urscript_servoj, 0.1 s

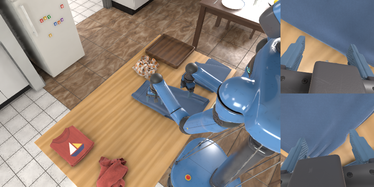R joints -14 -3 117 1 -115 -48, 391 -136 80, -1 1 -100, 89 -46 -1, 85. L joints -20 17 92 0 -109 -43, 512 61 82, 1 -1 -100, -89 -46 0, 84. Torso joints 727. Base. Camera 74 711 1213, 39 -45 -80, -77 -63 -2
servoj([-0.2437, -0.0539, 2.0485, 0.0092, -2.0000, -0.8411]) # right
rq_move(25) # right
servoj([-0.3425, 0.3053, 1.5997, 0.0054, -1.8961, -0.7518]) # left
rq_move(26) # left
set_torso([0.727])
set_base([0.000, 0.000, 0.0000])

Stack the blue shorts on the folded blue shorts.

servoj([-0.2123, -0.0331, 2.0221, 0.0006, -1.9910, -1.0111]) # right
rq_move(18) # right
servoj([-0.3638, 0.2592, 1.6605, 0.0033, -1.9167, -0.8613]) # left
rq_move(19) # left
set_base([0.000, 0.000, -0.0002])
